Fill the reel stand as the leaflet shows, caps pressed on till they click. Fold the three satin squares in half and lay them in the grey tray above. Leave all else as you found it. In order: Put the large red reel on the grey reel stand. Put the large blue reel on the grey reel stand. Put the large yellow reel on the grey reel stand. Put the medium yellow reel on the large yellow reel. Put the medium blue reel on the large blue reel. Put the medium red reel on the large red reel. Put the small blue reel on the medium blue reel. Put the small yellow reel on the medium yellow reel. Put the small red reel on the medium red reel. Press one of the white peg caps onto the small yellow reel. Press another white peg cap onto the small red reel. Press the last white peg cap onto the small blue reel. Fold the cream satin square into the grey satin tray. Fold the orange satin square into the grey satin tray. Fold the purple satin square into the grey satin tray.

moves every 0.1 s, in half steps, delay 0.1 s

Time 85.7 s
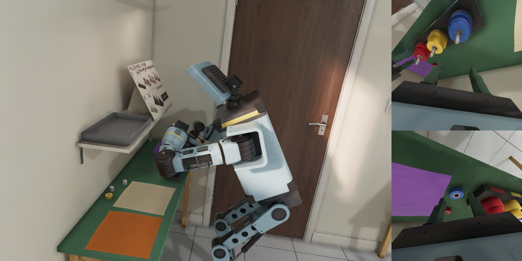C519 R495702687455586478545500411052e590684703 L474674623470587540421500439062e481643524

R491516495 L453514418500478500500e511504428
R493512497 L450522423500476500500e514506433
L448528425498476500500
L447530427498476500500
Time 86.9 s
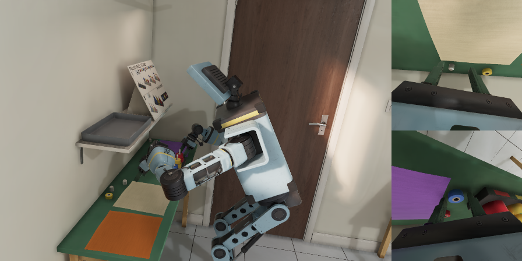C519 R493705687455586478545500411049e590685702 L442690575454587520460500408059e492647491

L431518442498484500500
L432516448498486500500
L437512455500488500500
L443510460500490500500
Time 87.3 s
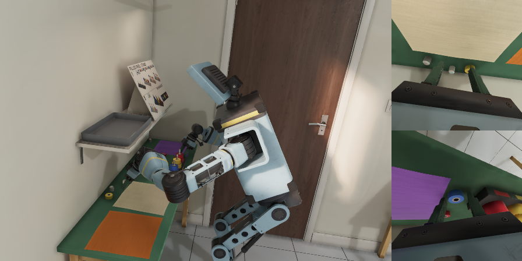C519 R493705687455586478545500411049e590685702 L427694562452587513473500404059e493647489

L453508467500492502500e494492503
L464506475500492502500
L473506480500494500500
L482502489
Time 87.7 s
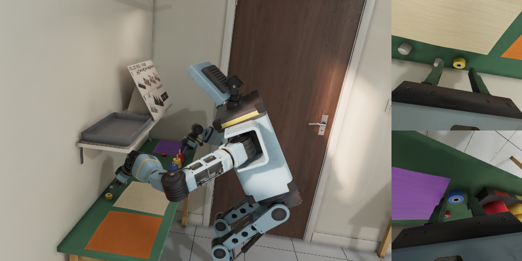C519 R493705687455587478545500411049e590685702 L417696555451587510479500402059e493646490

hold
L498500498
R500500500500500500496
hold
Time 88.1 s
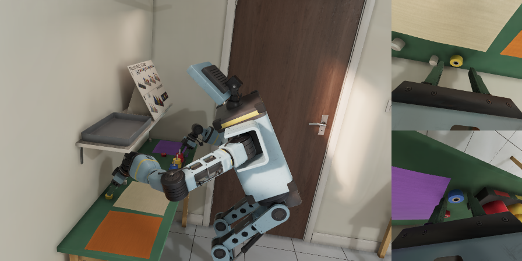C519 R493705687455586478545500411047e590685702 L414697553451587510480500402059e492646490

R500500500500500498496
hold
R500500500500500500496
hold
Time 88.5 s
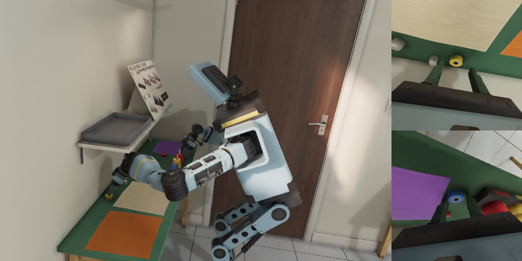C519 R493705687456587478545500411041e589685702 L414697553451587510480500402059e492646490

R500500500500500500496
hold
R500500500500500500496
hold
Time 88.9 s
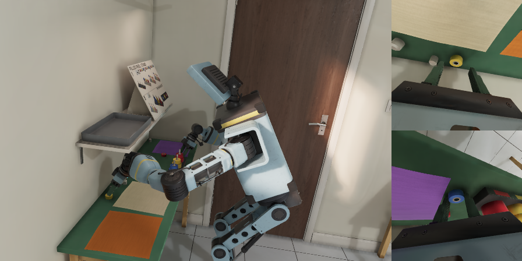C519 R493705687456587478545500411034e589685702 L414697553451587510480500402059e492646490

R500500500500500500496
R500500500500500500505
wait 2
R500490500
R498478500
R498464500
R498454500
R498440500
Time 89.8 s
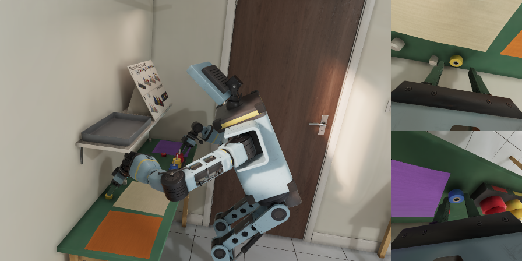C519 R493700687456587478545500411034e587684705 L414697553451587510480500402059e492646490

R496430499
R492430489500498500500
R491436477500494500500e454476529 L500502500500498500497
R488446459500492500500e455462539 L496506501
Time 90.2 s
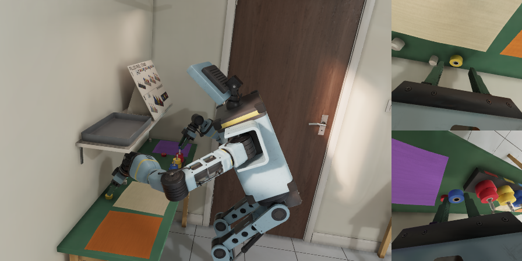C519 R492687686456587478545500411034e580681709 L414697553451587510480500402059e492646490

R484454444500490500500e448464534 L492512501
R482458436498488500500e438472519 L488518504
R484464432498486500500e438472515 L486524504
R487474427500486502500e440482503 L486524504500500502496
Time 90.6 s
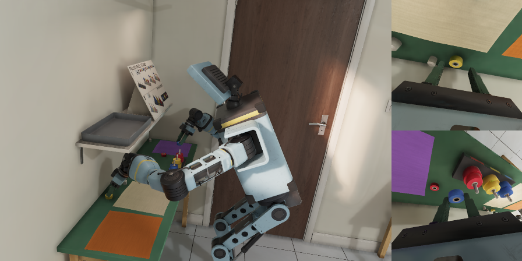C519 R489676675457587474551500414034e568674716 L413699553451587509481500402056e492647492

R491486425500486502500e442492492 L488522502
R494492420498484500500e444494488 L488520502
R496494420498484500500e444488490 L490516501
R496494420500484500500e440494479 L494508501
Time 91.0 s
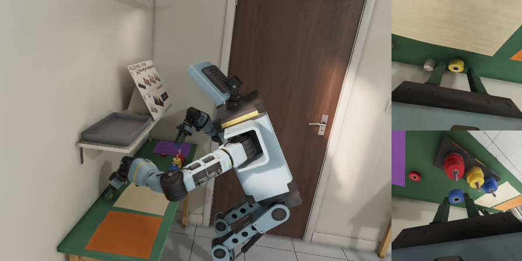C519 R487672658460587470560500420034e555670715 L410704554451587509481500402052e491649495

R496494422500484500500e438504465
R494490422498486500500e439496469 L500498500500500500497
R496488422500488500500e437486471 L500500500
R498486421500488500500e435478471
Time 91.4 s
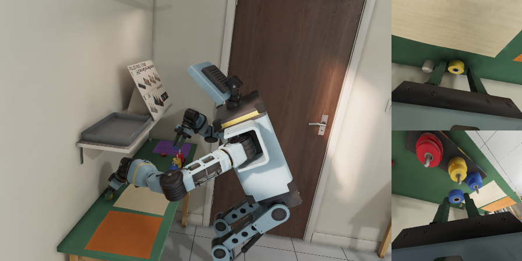C519 R485671639464587465570500428034e538668708 L409705554451587509481500402049e491649495

R499488423500488500500e438482465
R498492430500490500500e449494459
R499498439498492500500e463504457
R500516462
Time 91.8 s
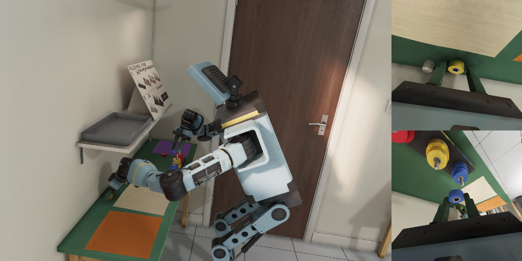C519 R485669625467587463575501434034e529666702 L409705554451587509481500402049e491649495

R499532482500498500500
R499532496
R500526500
R500514500
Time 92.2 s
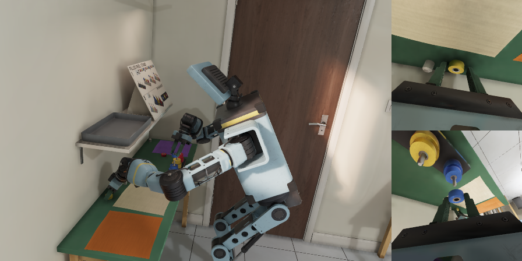C519 R485674619468587462576500435034e528669698 L409705554451587509481500402049e491649495

R500504500
hold
L500500500500500500496
hold
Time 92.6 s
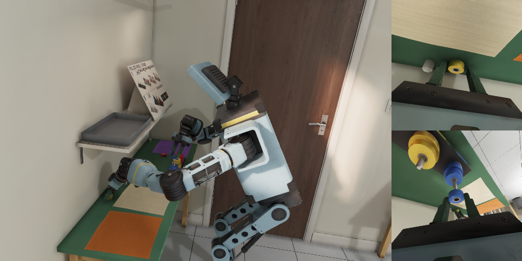C519 R485675619467587462576500435034e530670699 L409705554451587509481500402049e491649495

L500500500500500500496
hold
L500500500500500500496
hold
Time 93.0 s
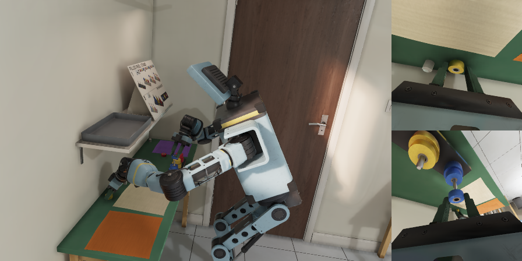C519 R485675619467587462576500435034e530670699 L409705554451587509481500402037e491649495

L500500500500500500496
hold
L500500500500500500496
hold
L500500500500500500496
L500500500500500500505
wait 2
R500502500
R502504500
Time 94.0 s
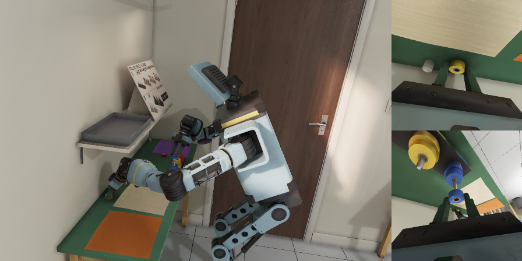C519 R485675619467587462576500435034e530670699 L409705554451587509481500402035e491649495

R502508500
R500510500
R500512500
R500512502
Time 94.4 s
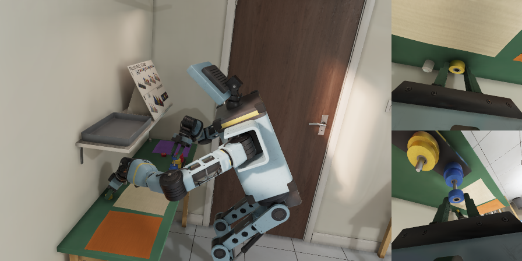C519 R485677619467587462576500435034e530670699 L409705554451587509481500402035e491649495

R500512500
R500512500
R500512500
R500512500
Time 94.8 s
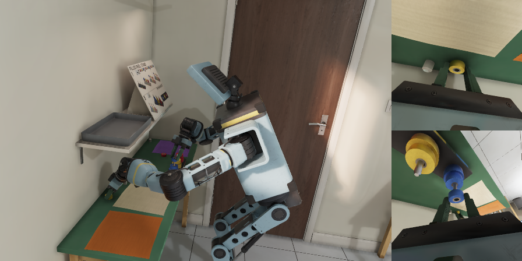C519 R485680619467587462576500435034e532671699 L409705554451587509481500402035e491649495

R500510500
R500510500
R500512500
R500512500
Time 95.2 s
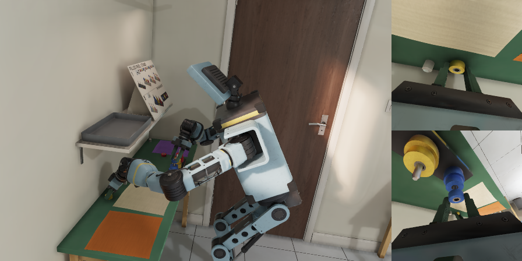C519 R485682619467587462576500435034e533672700 L409705554451587509481500402035e491649495

R500512500
R500512500
R500512500
R500512500
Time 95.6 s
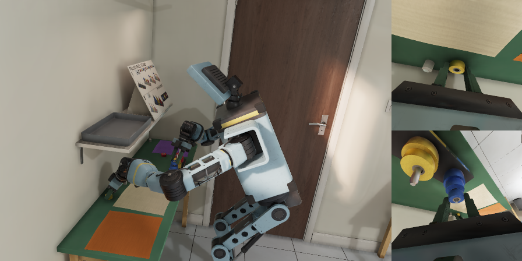C519 R485685619467587462576500435034e535673700 L409705554451587509481500402035e491649495

R500512500
R500510500
R500508500
R500506500
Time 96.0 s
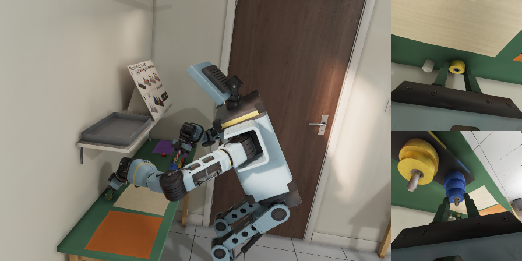C519 R485687619467587462576500435034e536674700 L409705554451587509481500402035e491649495

R500500500
hold
hold
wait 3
R500500500500500500520
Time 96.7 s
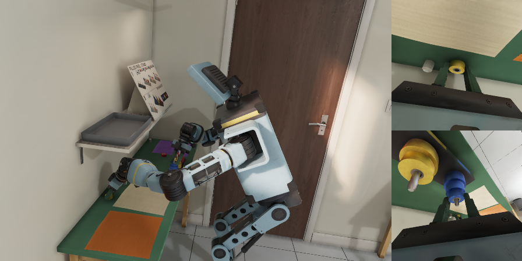C519 R485687619467587462576500435034e536674700 L409705554451587509481500402035e491649495

hold
hold
hold
hold
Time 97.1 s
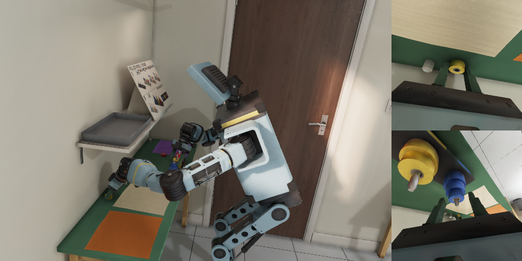C519 R485687619467587462576500435054e536674700 L409705554451587509481500402035e491649495

R498490502
R498472502
R498456502
R496450503
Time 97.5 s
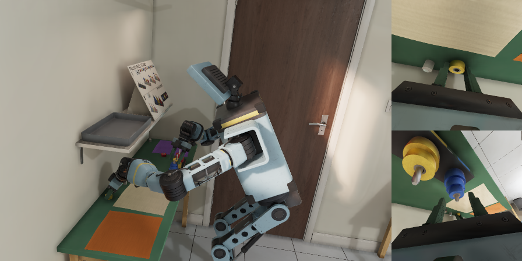C519 R485683619467586462576500435054e535673700 L409705554451587509481500402035e491649495

R496450503
R498454502
R498468502
hold
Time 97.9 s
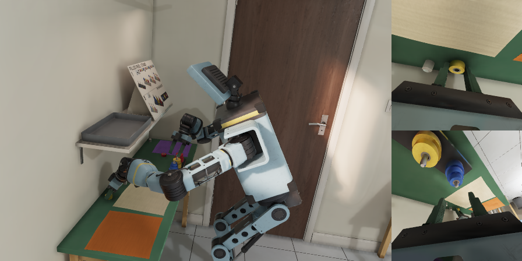C519 R484673620467586462576500435054e529669699 L409705554451587509481500402035e491649495

hold
hold
R499502504
R490504516498506498500
R475510538495516497500e527510518
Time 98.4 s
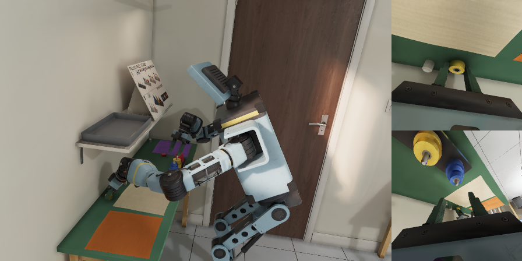C519 R484672620467587462576500435054e528668699 L409705554451587510481500402035e491649495

R462520568493526497500e544516526
R454530598493536497500e560516538
R454534622495542497500e571514544
R457538644498546498500e579508545
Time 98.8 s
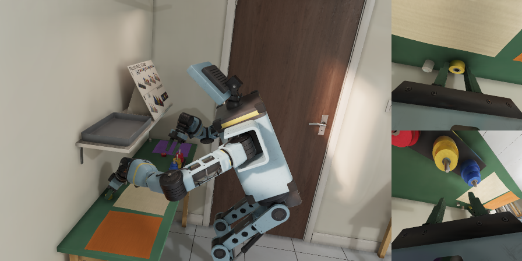C519 R477676634463586465563496423054e537671705 L409705554451587510481500402035e491649495

R467540659500546500500e584502546
R479534661504544499500e577494543
R490526651508538501500e566490537
R497518628508530501500e555488528
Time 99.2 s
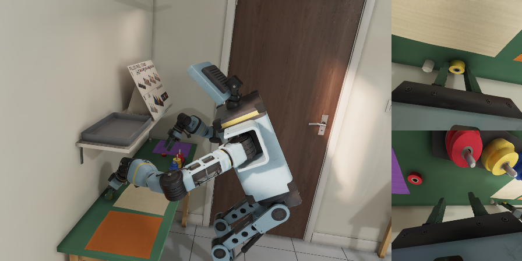C519 R470684667454586478534495406054e554671714 L409705554451587509481500402035e491649495

R502512597506522501500e541488520
R503504558504514501500
R502502524
R499500504502502500500
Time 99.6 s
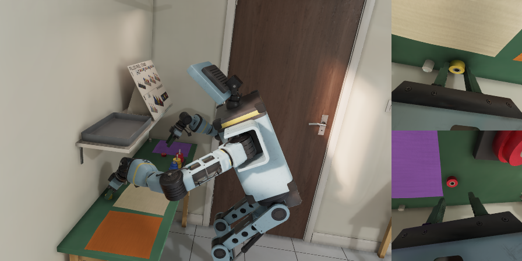C519 R470687689451587491517499401054e564668719 L409705554451587509481500402035e491649495

hold
R500500498
hold
hold
L508492499
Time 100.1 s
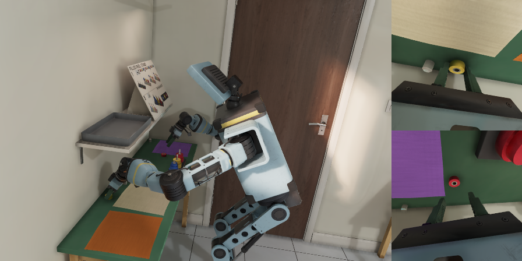C519 R470687689451587492517500401054e563668719 L409705554451587509481500402035e491649495

L518484499
L528474500
L539468502
L546466511500504500500
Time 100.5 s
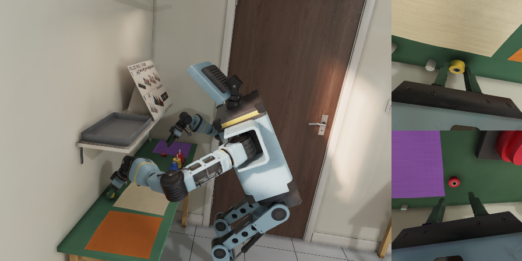C519 R470687689451587492517500401054e563668719 L414701554451586509481500402035e493648491

R500502500 L554470524500508500500
R498508500 L561476543500514498500
R494516499 L565484559500518498500
R490524499 L567488567500520498500e495500507
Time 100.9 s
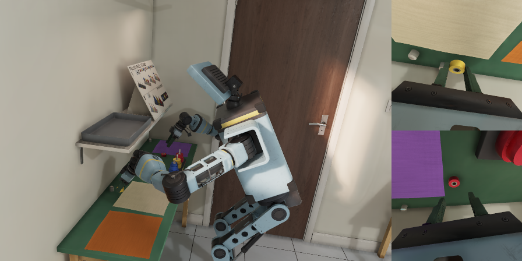C519 R470687689451587492517500401054e563669719 L424695559451586512475500403035e494647488

R488530500 L567490567500522500500e492500511
R488532498 L565486567500522500500e490502518
R488534498 L563484567500522498500e489504524
R488534498 L559476570502522498500e484500529
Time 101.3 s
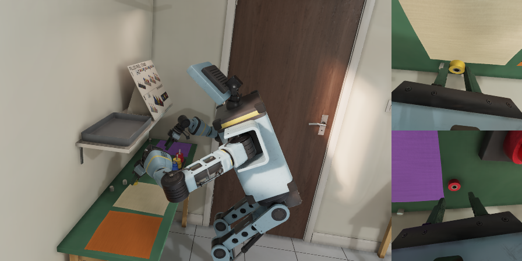C519 R467694689451587492517500401054e563671716 L440692575454587520459499409035e492648493

R490536498 L555472571502522500500e481498535
R490534499 L551466573500522500500e478494542
R490532499500500502497 L549464574500524500500
R492528499 L549466574500524500500
